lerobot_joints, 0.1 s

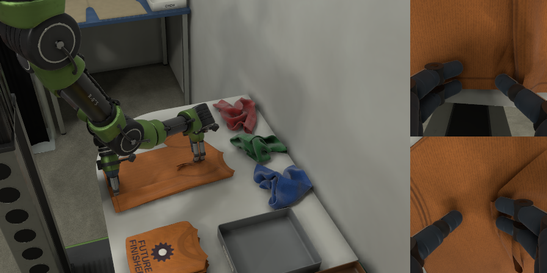R joints -30 17 57 40 -59 103, 487 79 25, 1 0 -100, 0 -100 0, 35, tips 0 -26 146, 12 26 147, -12 26 147. L joints -59 -28 102 30 -42 132, 175 -3 26, 1 -1 -100, 0 -100 1, 35, tips 0 27 146, 12 -25 146, -12 -25 146. Torso joints 765. Base. Camera 147 -1087 1152, 23 72 -65, 95 -30 0
{"right_j1.pos": -29.5, "right_j2.pos": 17.1, "right_j3.pos": 56.9, "right_j4.pos": 40.5, "right_j5.pos": -58.6, "right_j6.pos": 102.5, "right_grip.pos": 28, "right_thumb_x.pos": 0.0, "right_thumb_y.pos": -26.4, "right_thumb_z.pos": 145.7, "right_index_x.pos": 11.5, "right_index_y.pos": 25.9, "right_index_z.pos": 146.7, "right_middle_x.pos": -11.5, "right_middle_y.pos": 25.8, "right_middle_z.pos": 146.7, "left_j1.pos": -58.8, "left_j2.pos": -27.8, "left_j3.pos": 102.1, "left_j4.pos": 29.6, "left_j5.pos": -41.9, "left_j6.pos": 132.3, "left_grip.pos": 27, "left_thumb_x.pos": 0.0, "left_thumb_y.pos": 26.6, "left_thumb_z.pos": 145.5, "left_index_x.pos": 11.5, "left_index_y.pos": -25.1, "left_index_z.pos": 146.4, "left_middle_x.pos": -11.5, "left_middle_y.pos": -25.0, "left_middle_z.pos": 146.4, "t1.pos": 765.3, "forward.pos": 0.0, "left.pos": 0.0, "turn_left.pos": 0.0}

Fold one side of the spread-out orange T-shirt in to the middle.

{"right_j1.pos": -29.9, "right_j2.pos": 17.6, "right_j3.pos": 56.2, "right_j4.pos": 40.6, "right_j5.pos": -58.2, "right_j6.pos": 102.7, "right_grip.pos": 27, "right_thumb_x.pos": 0.0, "right_thumb_y.pos": -26.4, "right_thumb_z.pos": 145.6, "right_index_x.pos": 11.5, "right_index_y.pos": 25.7, "right_index_z.pos": 146.7, "right_middle_x.pos": -11.5, "right_middle_y.pos": 25.7, "right_middle_z.pos": 146.7, "left_j1.pos": -56.2, "left_j2.pos": -29.6, "left_j3.pos": 103.2, "left_j4.pos": 31.5, "left_j5.pos": -42.7, "left_j6.pos": 128.6, "left_grip.pos": 27, "left_thumb_x.pos": 0.0, "left_thumb_y.pos": 26.7, "left_thumb_z.pos": 145.5, "left_index_x.pos": 11.5, "left_index_y.pos": -25.2, "left_index_z.pos": 146.4, "left_middle_x.pos": -11.5, "left_middle_y.pos": -25.1, "left_middle_z.pos": 146.3, "t1.pos": 765.3, "forward.pos": 0.0, "left.pos": -0.1, "turn_left.pos": 0.0}
